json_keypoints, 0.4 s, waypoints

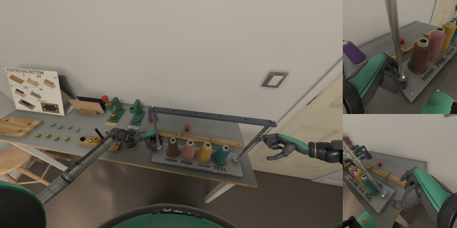R 369 -390 119, -14 72 -68, 98 20 1, 43, tips 15 7 124, 15 87 125, 6 43 74, -10 40 66, -21 39 60. L 392 98 40, -23 -45 -86, -89 46 0, 23, tips 15 -20 125, 15 -73 125, 6 -43 74, -10 -40 66, -22 -39 60. Base. Head 4 44. Camera 89 6 595, 71 5 -71, 7 -100 0
{"right": {"points": [385.8, -476.4, 200.2, 338.1, -396.0, 118.6, 400.0, -383.3, 119.4], "thumb": [14.6, 6.8, 123.9], "index": [14.7, 86.7, 125.2], "middle": [6.0, 43.3, 73.9], "ring": [-9.8, 40.4, 65.7], "little": [-21.1, 38.7, 59.9]}, "left": {"points": [419.9, 152.7, 143.2, 373.1, 108.3, 39.7, 411.6, 88.4, 39.9], "thumb": [15.1, -20.0, 124.7], "index": [14.9, -73.4, 125.2], "middle": [6.4, -43.3, 73.9], "ring": [-9.7, -40.3, 65.7], "little": [-21.6, -38.8, 59.6]}, "base": [0.0, 0.0, 0.000], "head": [0.069, 0.768]}

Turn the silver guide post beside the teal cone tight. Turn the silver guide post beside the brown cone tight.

{"right": {"points": [385.8, -476.3, 200.1, 338.2, -395.9, 118.5, 399.9, -383.2, 119.3], "thumb": [14.4, 7.5, 123.9], "index": [14.7, 86.2, 125.2], "middle": [5.9, 43.4, 73.8], "ring": [-9.8, 39.8, 64.8], "little": [-21.3, 39.1, 59.5]}, "left": {"points": [404.9, 157.1, 144.2, 370.3, 103.4, 40.4, 412.2, 93.5, 40.4], "thumb": [15.3, -19.6, 124.7], "index": [14.9, -73.0, 125.1], "middle": [6.4, -43.7, 73.8], "ring": [-9.8, -40.1, 65.4], "little": [-20.9, -39.5, 58.7]}, "base": [0.0, 0.1, 0.000]}
